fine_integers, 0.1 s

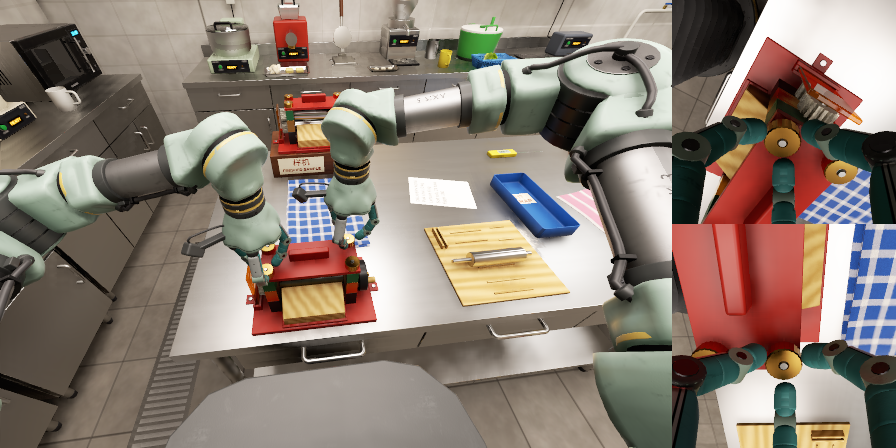R 480 -81 162, 0 0 -100, 86 -51 0, 30, tips 0 -24 146, 21 11 146, -18 12 146. L 421 87 162, 0 0 -100, 47 88 0, 30, tips 0 24 146, 21 -11 147, -19 -11 146. Base. Head -7 45. Camera 108 -9 572, 70 -9 -71, -12 -99 0
47980,-8105,16248,-27269,-15589,11,3021,0,-2359,14638,2085,1150,14550,-1846,1182,14642,42085,8709,16216,7651,30462,3,3016,0,2357,14623,2076,-1129,14668,-1893,-1129,14637,0,0,0,-1211,7785

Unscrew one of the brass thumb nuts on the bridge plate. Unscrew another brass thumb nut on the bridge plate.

48011,-8086,16423,-30905,-5592,23,3264,0,-2459,14638,2061,1236,14664,-2146,1282,14642,42110,8729,16392,17385,26168,-10,3127,0,2365,14620,2176,-1229,14668,-1993,-1229,14637,2,1,3,-1203,7785
